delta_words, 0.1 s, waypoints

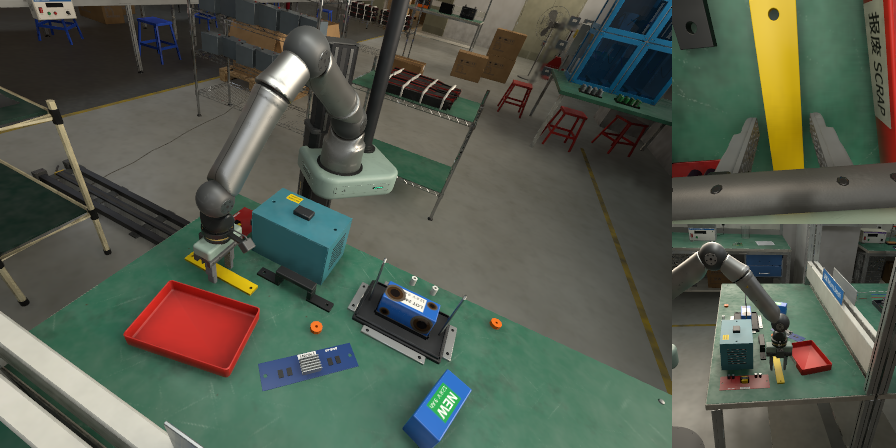R -179 650 553, 0 100 1, -44 0 -90, 48. Base. Camera 662, 11 63 77, 98 -17 0

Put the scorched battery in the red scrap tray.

R up 30 tipaway 0 B500500500
